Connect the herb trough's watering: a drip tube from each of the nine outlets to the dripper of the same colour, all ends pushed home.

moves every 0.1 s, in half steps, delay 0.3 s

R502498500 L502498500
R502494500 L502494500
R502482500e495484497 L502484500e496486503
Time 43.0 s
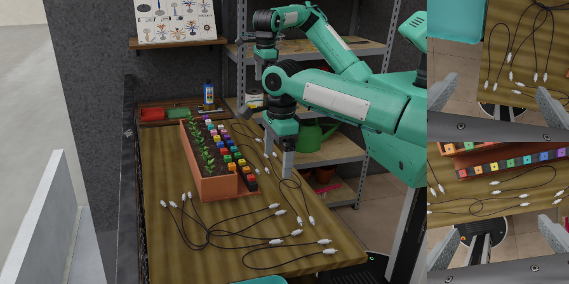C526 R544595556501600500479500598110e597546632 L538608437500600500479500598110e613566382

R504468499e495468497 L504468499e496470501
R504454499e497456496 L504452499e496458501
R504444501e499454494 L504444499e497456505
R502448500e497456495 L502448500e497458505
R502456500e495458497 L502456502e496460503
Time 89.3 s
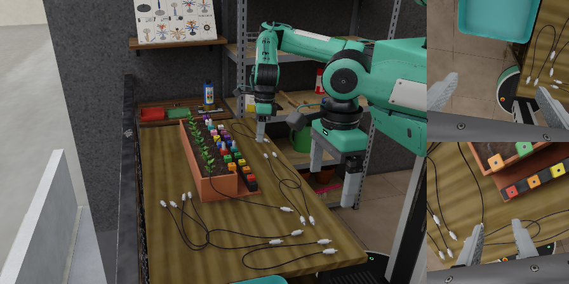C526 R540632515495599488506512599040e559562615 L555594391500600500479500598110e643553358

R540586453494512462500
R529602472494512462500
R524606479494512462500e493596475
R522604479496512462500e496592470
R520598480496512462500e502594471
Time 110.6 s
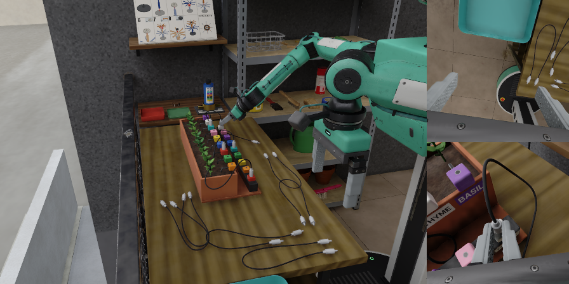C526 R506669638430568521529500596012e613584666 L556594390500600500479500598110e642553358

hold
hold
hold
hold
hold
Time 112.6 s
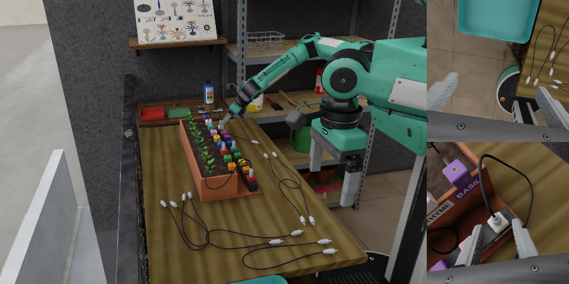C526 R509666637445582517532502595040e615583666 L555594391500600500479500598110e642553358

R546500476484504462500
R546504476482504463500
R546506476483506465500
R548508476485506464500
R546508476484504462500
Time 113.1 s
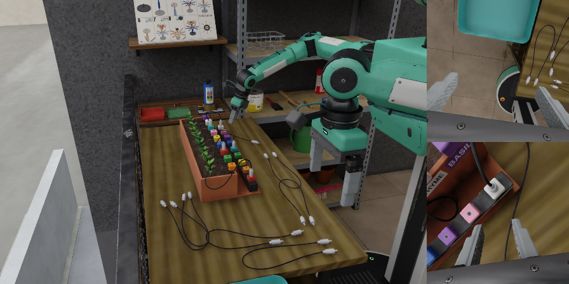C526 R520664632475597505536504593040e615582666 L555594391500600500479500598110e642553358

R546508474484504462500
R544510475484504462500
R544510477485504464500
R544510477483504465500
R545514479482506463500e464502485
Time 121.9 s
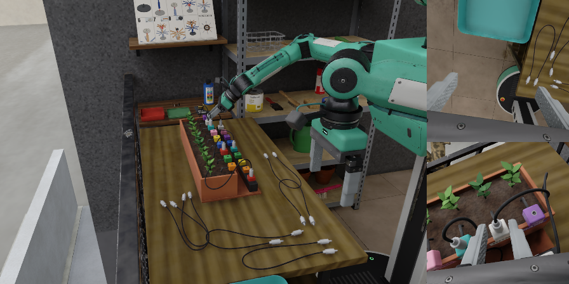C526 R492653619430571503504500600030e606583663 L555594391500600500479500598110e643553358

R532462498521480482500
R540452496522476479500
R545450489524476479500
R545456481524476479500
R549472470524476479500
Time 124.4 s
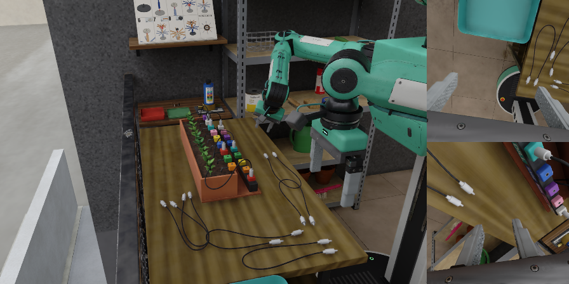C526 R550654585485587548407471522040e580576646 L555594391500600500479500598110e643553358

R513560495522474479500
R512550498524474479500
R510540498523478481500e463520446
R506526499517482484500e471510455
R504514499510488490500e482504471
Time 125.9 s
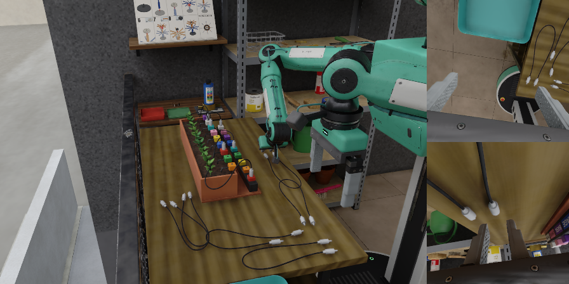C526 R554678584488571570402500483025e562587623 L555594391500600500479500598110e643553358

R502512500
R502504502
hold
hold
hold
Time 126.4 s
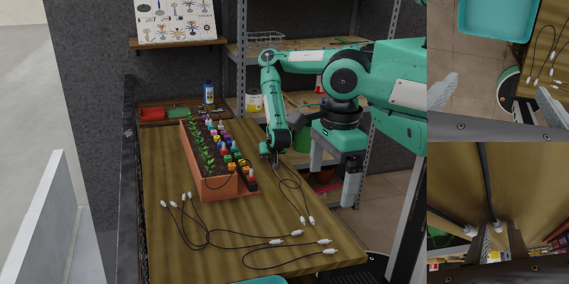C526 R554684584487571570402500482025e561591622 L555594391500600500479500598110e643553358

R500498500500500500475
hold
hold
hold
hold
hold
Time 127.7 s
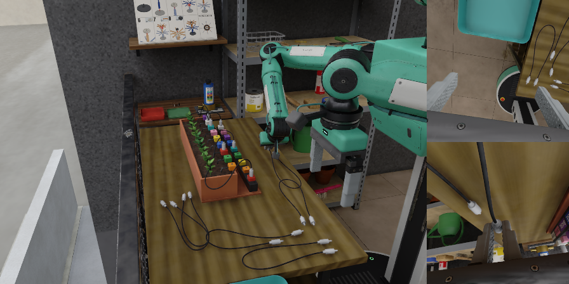C526 R556671582493575566401500490013e563586626 L555594391500600500479500598110e643553358

R538396456484524499500e505422495
R540398455484526501500e509422494
R540398453484526501500e512434498
R540396453484526501500
R540398453484524503500
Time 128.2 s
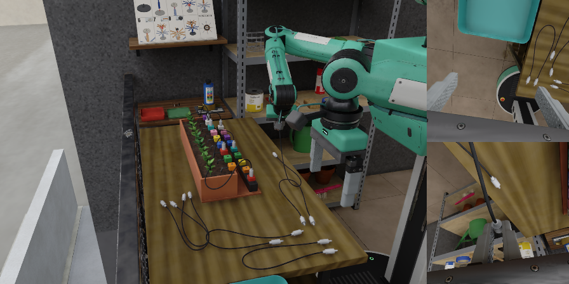C526 R565643572506584554401500511013e566569630 L555594391500600500479500598110e643552358

R538398454484524503500
R538398454485524505500
R536396456485526505500e517444493
R534394456485526505500e519440492
R531392459485526505500e521444494
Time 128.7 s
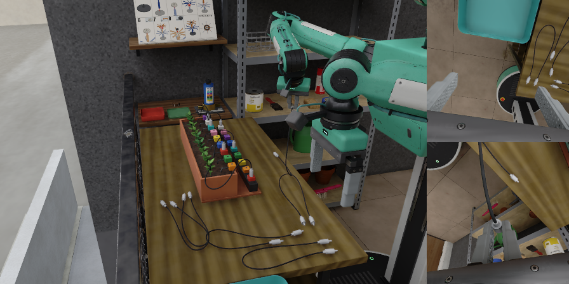C526 R574617559514591539406500533013e570554629 L555594391500600500479500598110e643553358

R529394463485524507500e523448493
R523390471486524509500e528450498
R518388476487524509500e531452500
R513386481487524509500e531456502
R511384485487524509500e533458502
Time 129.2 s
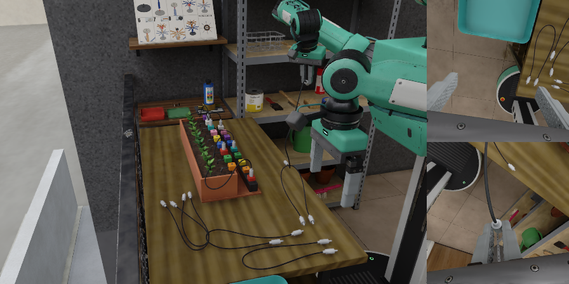C526 R582589548515596524415500553013e576539628 L555594391500600500479500598110e643553358

R508384488488524511500e533458500
R507384493488524513500e532458496
R505384495488524513500e534458495
R501392504490524512500e532464498
R491434528490524512500e531492520
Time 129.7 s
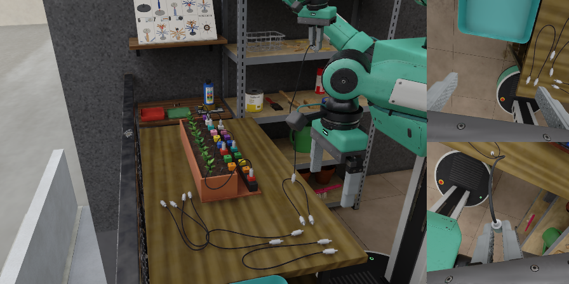C526 R585558543509599510429500571013e585527629 L555594391500600500479500598110e643553358

R482486553490524512500
R475540568491524514500
R472574573491524516500
R473592569493524516500
R474596564493524514500e533582571
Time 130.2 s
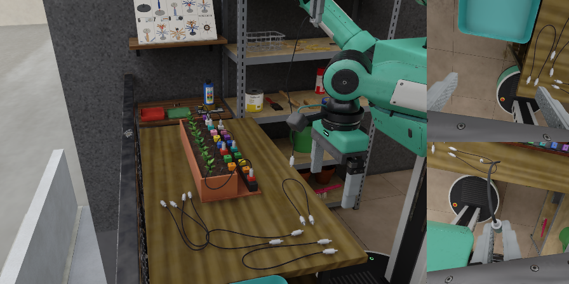C526 R582542549499600499446500584013e594522633 L555594390500600500479500598110e643553358

R476594562495524513500
R476592562495524515500
R474592562495524517500
R470592563495524517500
R468592564497526517500
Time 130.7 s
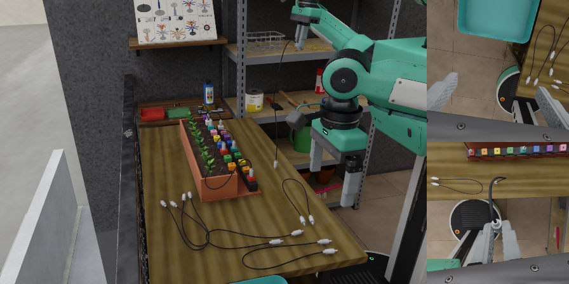C526 R575566567485599495466500594013e601543653 L555594391500600500479500598110e642553358

R463590560497526517500
R455586558499524516500
R446582556499524516500
R437582553499524516500
R431578553500524518500
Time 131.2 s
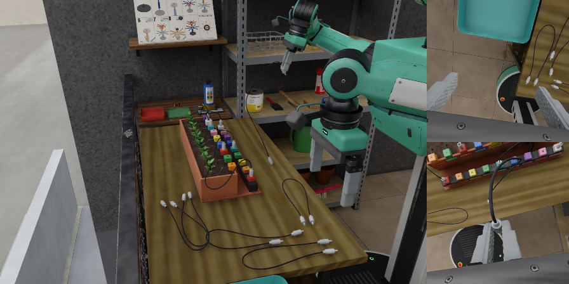C526 R565591583469595496488500599013e614568665 L555594391500600500479500598110e642553358

R427576551502524518500
R427576551504526518500
R424576550504524518500
R424574550504524518500
R424572550504524518500
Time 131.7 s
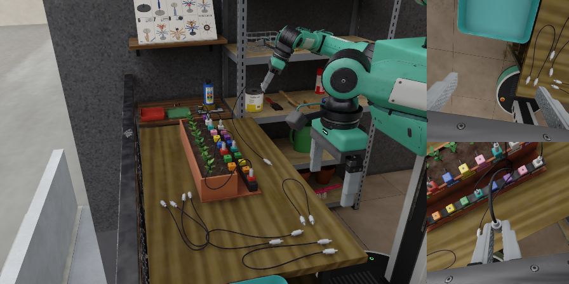C526 R548613597456590504510500600013e624581669 L555594391500600500479500598110e642553358

R424574550504524518500
R426574550506524517500
R426576550505524515500
R430580547505524515500
R435582544507524515500
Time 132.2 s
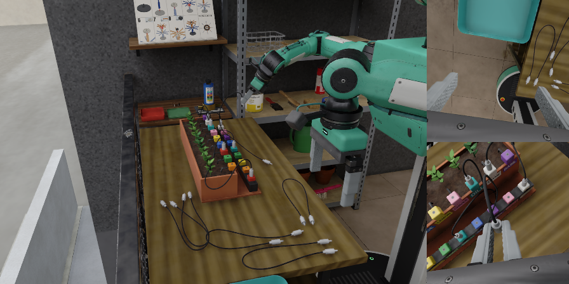C526 R528633610446582518531500595013e622581669 L555594391500600500479500598110e642553358

R448584535507520513500
R460580524504516511500
R476562513504510507500
R487538507503506504500
R495516503
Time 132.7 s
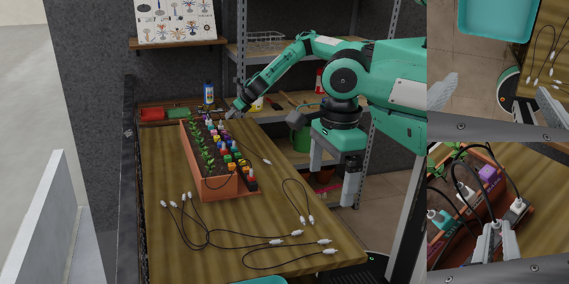C526 R512655622441574534550500587012e608580664 L555594391500600500479500598110e642553358

hold
hold
hold
hold
hold
hold
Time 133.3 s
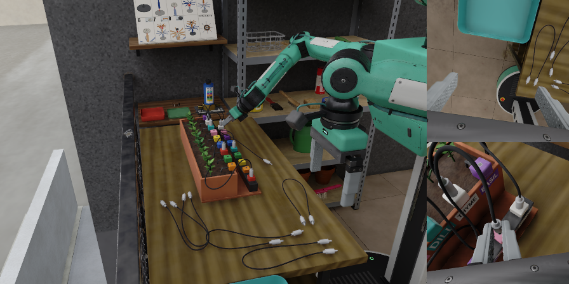C526 R509662623441572537553500585012e602581661 L555594391500600500479500598110e643553358

R502498498
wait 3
R502504500
R504510501
R504512501
R502510500
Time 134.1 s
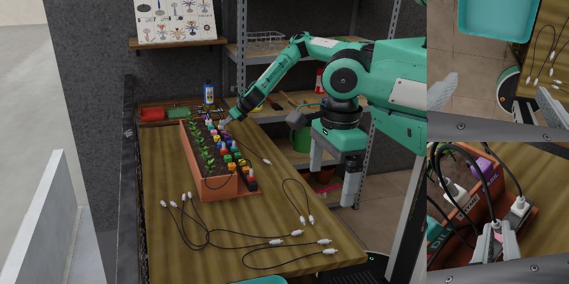C526 R509662623441572537553500585012e602581661 L555594391500600500479500598110e643553358

R500510500
R502514500
R504516501
R505522503
R505534505
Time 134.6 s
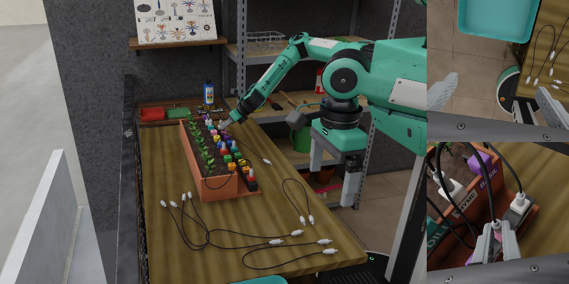C526 R509666623441572537553500585012e600582660 L555594391500600500479500598110e643553358

R506544509
R506544509
R506532507
R503514504
R502496500
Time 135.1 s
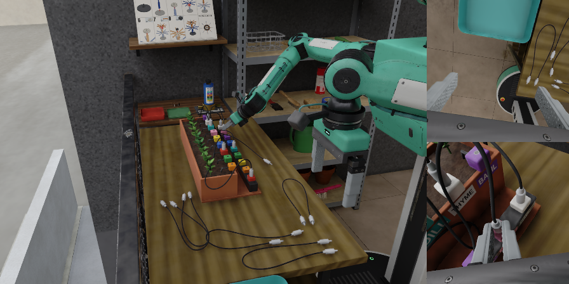C526 R509669623439569538553500585012e599583659 L556594390500600500479500598110e642553358

R502492500
hold
hold
hold
hold
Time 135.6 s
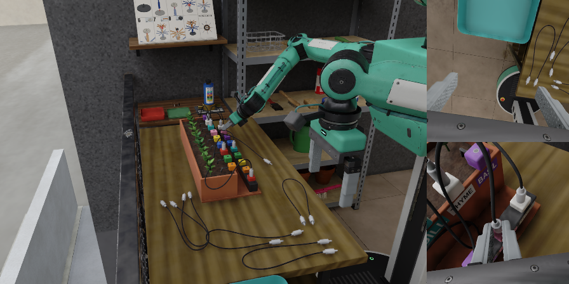C526 R509668623441572537553499585013e600583660 L555594391500600500479500598110e642553358

R502492500500500502517
hold
R504498497
hold
R502502500
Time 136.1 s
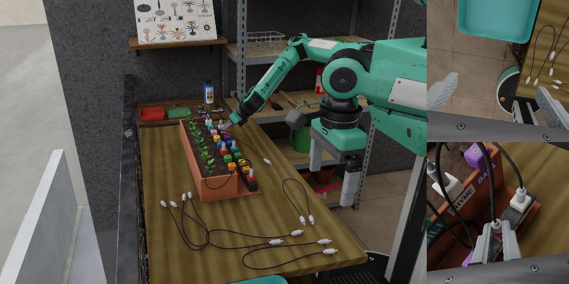C526 R509668623441572537553500585021e600583660 L555594391500600500479500598110e643553358

hold
hold
hold
hold
hold
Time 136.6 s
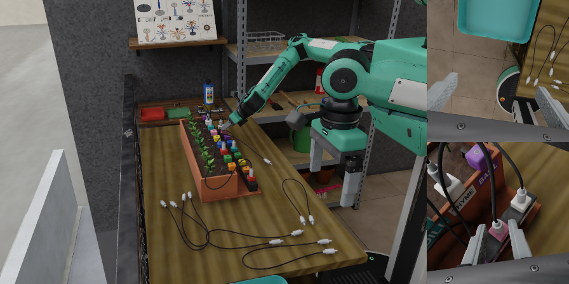C526 R509668623441571537553500585030e600583660 L555594391500600500479500598110e643553358

R511488494494502491511
R522476487486502482500
R531456482481502475500
R538444474478504472500
R540438465477504468500
R540442457477502468500
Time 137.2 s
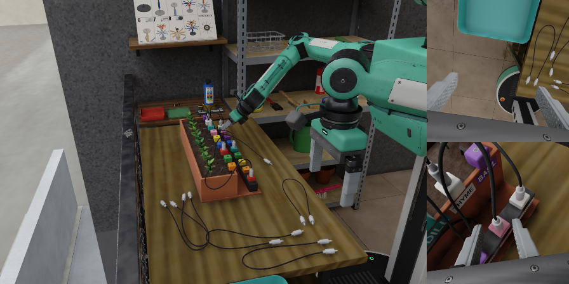C526 R511666622446577535554500584041e601582661 L555594391500600500479500598110e643553358

R544462444475502468500
R552482432475504468500
R556494425477504466500
R558498425477502466500e473488485
R558500425475502468500
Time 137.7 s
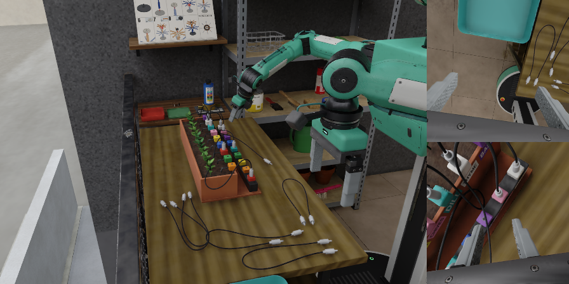C526 R521653612470594518556503582041e606579663 L555594391500600500479500598110e642553358

R559500427475504468500
R560500425475504466500
R556500425475502468500
R555508428475502468500
R554518432477502468500
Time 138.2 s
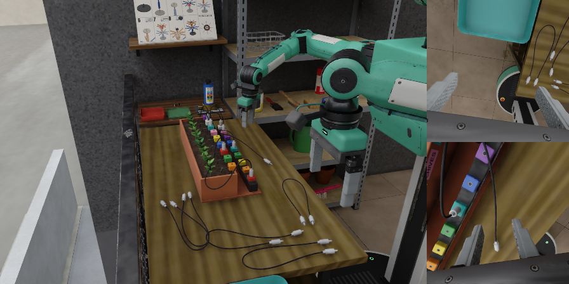C526 R536652593499600497560503580041e600577660 L555594391500600500479500598110e642553358

R544540446477504466500e467510478
R531560463475504468500e465516478
R520570478475504468500
R514570487475504468500
R509560492478502470500
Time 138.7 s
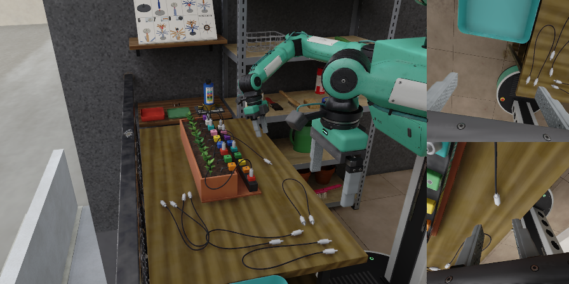C526 R549657575528593476562501578041e593579656 L555594391500600500479500598110e643553358

R507546494478502474500
R505528497484502483500
R506518499492502489500
hold
R504502499500500498500
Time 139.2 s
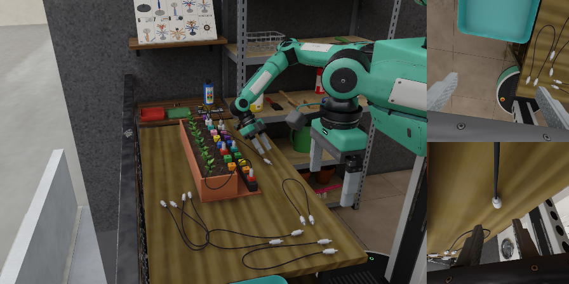C526 R553673571551575457565500576041e586587650 L555594391500600500479500598110e643553358

R502498500
hold
R502498500501500504485
R504504499511500512500
R508510498519502523500
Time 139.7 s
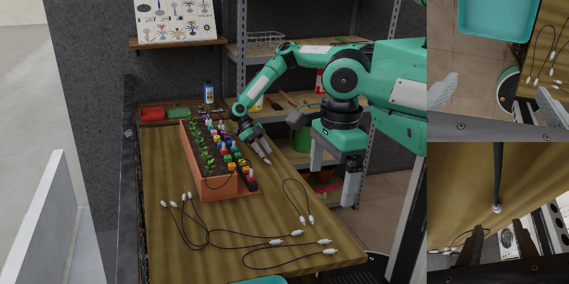C526 R553676571554570454565499576041e584589649 L555594391500600500479500598110e643553358

R508512498524502530500
R508512498524502530500
R506520501516502519500
R502528502e488500490
R502526502
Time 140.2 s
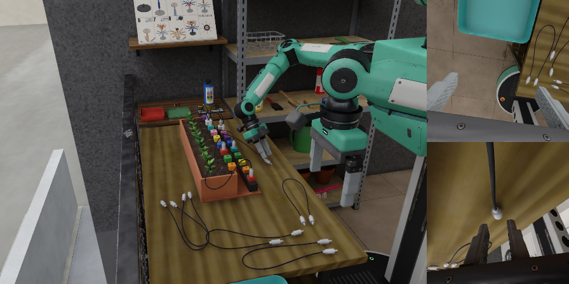C526 R554678570541584464566500575026e586587651 L555594391500600500479500598110e643553358

R500514500
hold
hold
hold
hold
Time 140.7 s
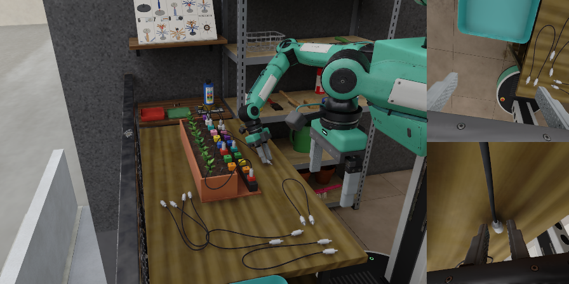C526 R554684571536588468567500574026e586587650 L555594391500600500479500598110e643553358

R502500500500500500474
hold
hold
hold
hold
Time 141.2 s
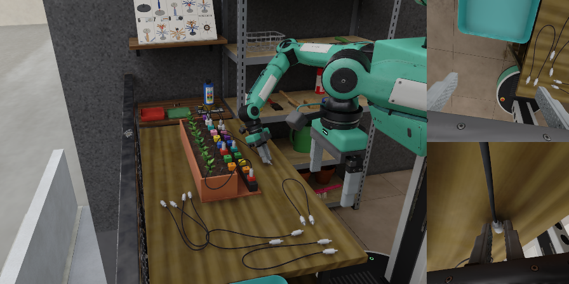C526 R554684570536588468567500574013e585587650 L555594391500600500479500598110e643553358

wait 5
R497484505506496511500
R491464508513492522500
R484436509516490529500
R478416511518490531500
R472402512519490533500
R472400512521490533500
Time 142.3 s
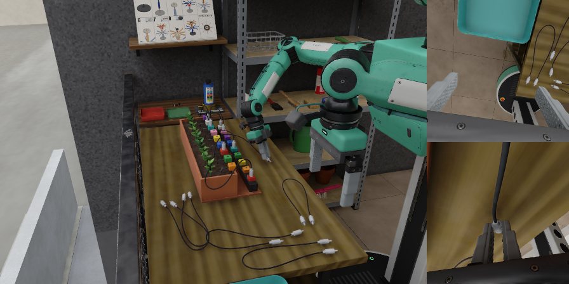C526 R553679571528593474564503577012e587585651 L555594391500600500479500598110e643553358

R470400512521488534500e512464508
R466402515519488535500
R451412518519488535500
R435430523519490533500
R414454530519490533500
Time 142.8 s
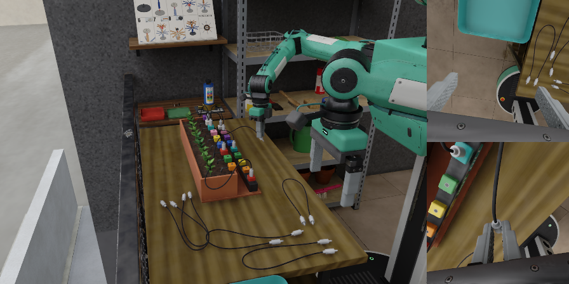C526 R545654575499600492554507584012e592576655 L555594391500600500479500598110e643553358

R401476534519490535500e481488486
R397490537521490534500e479492486
R395494537521488534500e479496486
R399500535519488535500e476502482
R405506533520488537500e478502484
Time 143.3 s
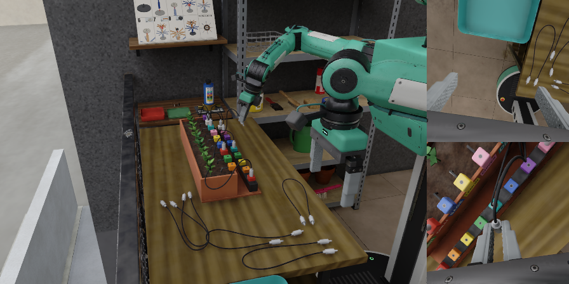C526 R524641582470595508544507590012e592572655 L555594391500600500479500598110e643553358

R427520525520488537500e478512484
R453530518519490533500
R476530511513492526500
R491522504509494516500
R500510500504496509500
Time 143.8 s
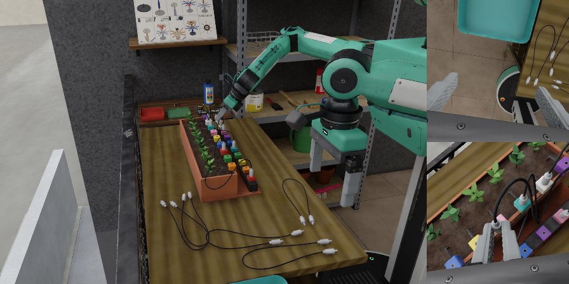C526 R501643589441578519533502594012e587572651 L555594391500600500479500598110e643553358

hold
hold
hold
R502508500
R504514499
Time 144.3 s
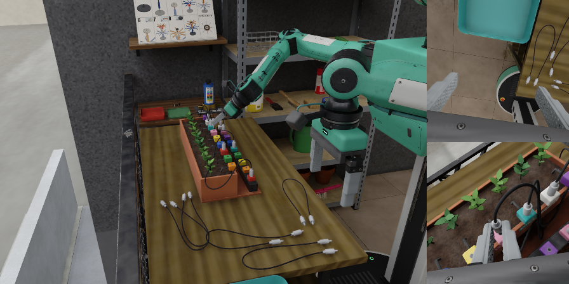C526 R498647590432570521529500596012e586575651 L555594391500600500479500598110e643553358

R504514499
R502512500
R502512500
R502514502
R502516502
R503522504
